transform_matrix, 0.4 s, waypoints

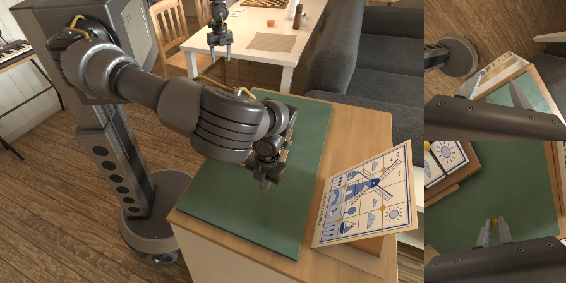R 496 -310 72, 0 0 -100, 78 -63 0, 15. L 379 330 206, 0 0 -100, 97 26 0, 62. Base. Camera 380 -764 724, -5 72 -70, 100 1 -7
right matrix: 0.630 0.776 0.001 0.496 0.776 -0.630 -0.003 -0.310 -0.002 0.003 -1.000 0.072; gripper: 0.015
left matrix: -0.258 0.966 0.003 0.379 0.966 0.258 0.000 0.330 -0.001 0.002 -1.000 0.206; gripper: 0.062
base: 0.000 0.000 0.000

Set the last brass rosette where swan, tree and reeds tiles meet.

right matrix: 0.611 0.792 -0.001 0.451 0.792 -0.611 -0.001 -0.156 -0.001 0.000 -1.000 0.072; gripper: 0.008
left matrix: -0.258 0.966 0.002 0.379 0.966 0.258 -0.001 0.330 -0.001 0.002 -1.000 0.206
